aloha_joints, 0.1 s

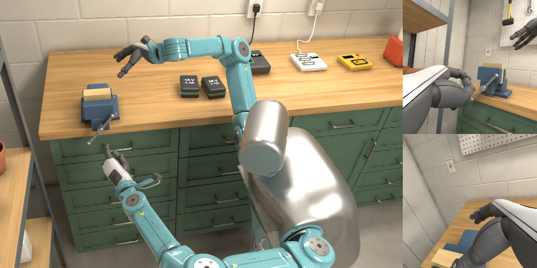R joints 27 130 29 105 81 -82 136, 577 -444 1149, 81 1 -59, 1 -100 0, 96, tips 15 -12 123, 21 105 124, 4 106 126. L joints 125 12 -100 84 27 3 123, 603 -192 956, -22 -86 -47, -76 45 -47, 0, tips 33 -78 94, 29 -110 121, 5 -41 64. Torso joints 62. Camera 612 680 1793, -22 -73 -64, -97 23 7
[2.175, 0.217, -1.739, 1.473, 0.468, 0.056, 2.154, 0.00, 0.033, -0.078, 0.094, 0.029, -0.110, 0.121, 0.005, -0.041, 0.064, 0.471, 2.276, 0.504, 1.827, 1.409, -1.436, 2.373, 1.00, 0.015, -0.012, 0.123, 0.021, 0.105, 0.124, 0.004, 0.106, 0.126, 0.062]

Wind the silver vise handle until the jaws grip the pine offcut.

[2.178, 0.228, -1.743, 1.482, 0.470, 0.062, 2.154, 0.00, 0.033, -0.078, 0.094, 0.029, -0.110, 0.121, 0.005, -0.041, 0.064, 0.480, 2.277, 0.506, 1.820, 1.416, -1.443, 2.361, 1.00, 0.015, -0.012, 0.123, 0.021, 0.106, 0.124, 0.004, 0.107, 0.125, 0.062]
